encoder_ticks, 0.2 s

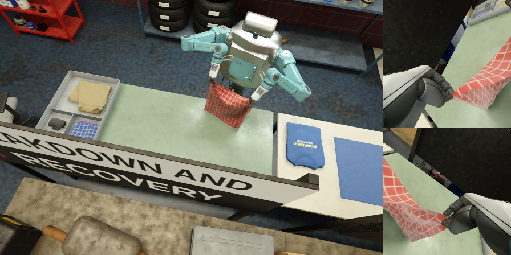R joints 102 35 -67 115 73 -103 71, 453 -119 386, -6 -1 -100, 100 6 -6, 0, tips 15 48 121, 23 53 125, 3 50 123. L joints 92 44 -55 111 73 -100 47, 480 182 387, -6 1 -100, -97 23 6, 0, tips 13 -46 122, 22 -52 124, 4 -52 124. Torso joints 354. Base. Camera 1420 165 1585, -43 -18 -89, -47 88 5
3213,2445,1284,3362,2883,871,2857,0,15,48,121,23,53,125,3,50,123,3100,2543,1420,3316,2882,912,2583,0,13,-46,122,22,-52,124,4,-52,124,354,0,0,2048

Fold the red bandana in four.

3290,2490,1245,3399,2967,884,2892,0,19,72,107,19,32,114,5,44,119,3128,2516,1426,3327,2915,876,2609,0,19,-72,108,20,-33,114,5,-43,119,353,0,0,2048
